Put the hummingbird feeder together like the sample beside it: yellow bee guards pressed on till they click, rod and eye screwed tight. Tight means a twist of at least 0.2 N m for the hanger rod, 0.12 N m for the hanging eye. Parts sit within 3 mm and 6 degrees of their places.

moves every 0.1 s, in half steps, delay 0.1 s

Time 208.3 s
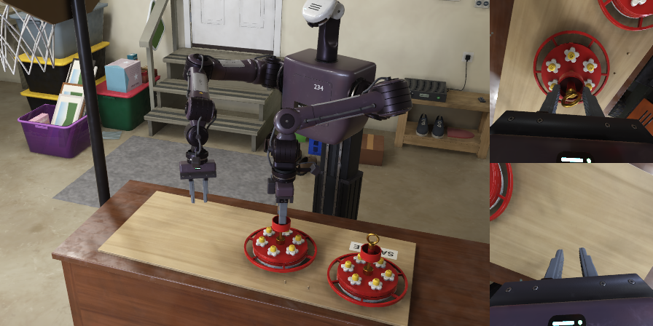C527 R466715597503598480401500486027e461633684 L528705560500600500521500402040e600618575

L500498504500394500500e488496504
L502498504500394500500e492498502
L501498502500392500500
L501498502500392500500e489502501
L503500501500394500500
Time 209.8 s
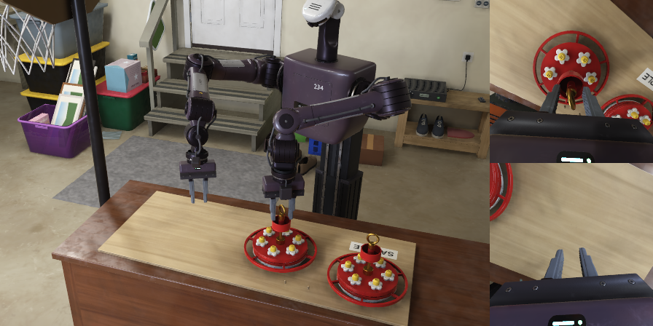C527 R466715597503598480401500486027e461633684 L528705560500600500599500513030e599617575

hold
hold
L501498502500502500500
L501502502501516502500
L502506504501536502500
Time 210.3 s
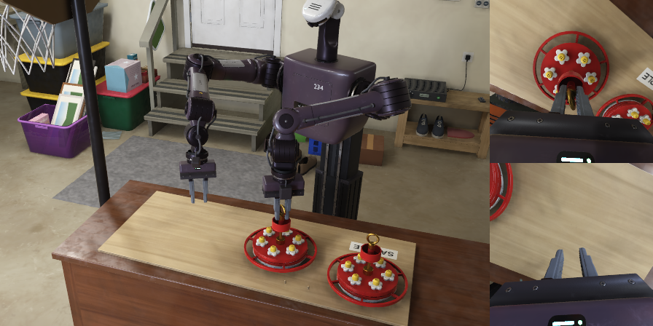C527 R466715597503598480401500486027e461633684 L528705560500600500600500508016e599617575

L503506501500564500500
L503506501500588500500e487486509
L501506502500600500500
L501506502500602500500
L501506502500602500500
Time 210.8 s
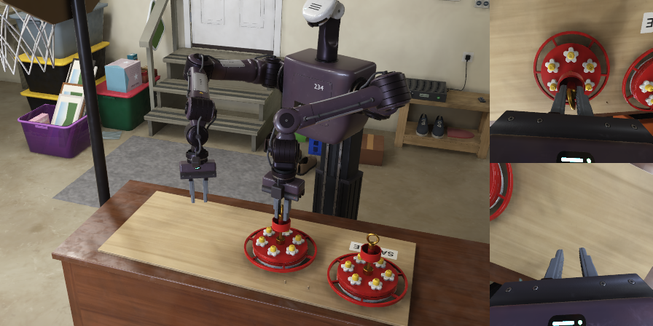C527 R466715597503598479401500486027e461633684 L528705560500600500576500435016e598613577

L502506504500602500500e493496504
L502506504500602500500e496506497
L502506504500602500500
L502506504500604500500e492500502
L502506504500604500500e494510497
